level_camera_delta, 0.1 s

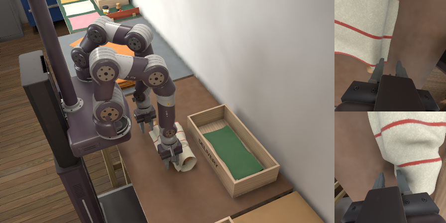R -48 1085 881, 1 100 1, 92 -2 38, 35. L -167 1081 1101, -1 100 -1, -93 -1 -38, 35. Base. Camera 1923, -4 66 75, 100 6 0

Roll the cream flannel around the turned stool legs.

R506497503500500499501 L505498503501500499500 B500500500
